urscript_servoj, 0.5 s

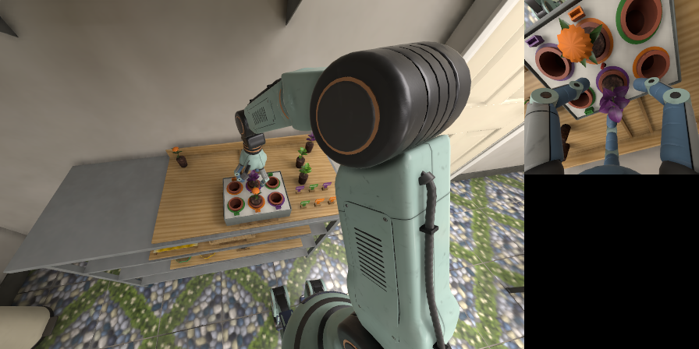R joints -19 23 99 -2 50 -15, 455 164 125, -1 2 -100, 82 57 0, 71, tips 0 -44 147, 38 22 146, -36 21 147. Torso joints 247. Base. Camera 48 198 668, 60 -10 -79, -16 -99 0
servoj([-0.3291, 0.3954, 1.7261, -0.0417, 0.8756, -0.2574])
rq_move(128)
set_thumb([0.000, -0.044, 0.147])
set_index([0.038, 0.022, 0.146])
set_middle([-0.036, 0.021, 0.147])
set_torso([0.247])
set_base([0.000, 0.000, 0.0000])

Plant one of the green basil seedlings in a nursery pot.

servoj([-0.2177, 0.2899, 1.6922, -0.0198, 1.0120, -0.5685])
rq_move(123)
set_thumb([0.000, -0.045, 0.147])
set_index([0.039, 0.023, 0.146])
set_middle([-0.038, 0.023, 0.147])
